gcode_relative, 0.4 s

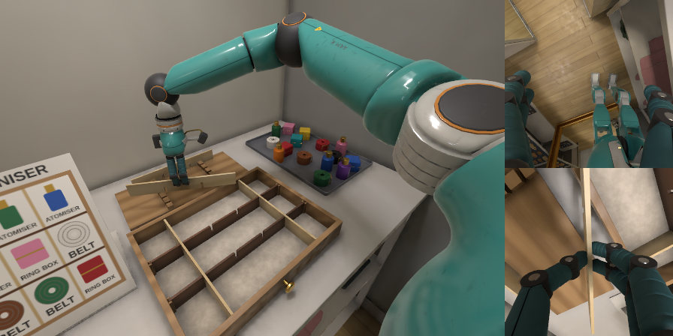R 391 -568 941, 1 7 -100, -3 100 7, 0, tips 0 -8 144, 12 8 146, -12 8 146. L 465 201 1059, 1 0 -100, 0 -100 0, 126, tips 0 75 145, 12 -74 147, -12 -74 147. Base. Camera 278 -55 1323, -12 -80 -58, -99 17 -2

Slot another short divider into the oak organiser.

T1 G91 G1 X-13.4 Y50.6 Z-0.1 A1.2 B0.2 C-16.3 S0.2
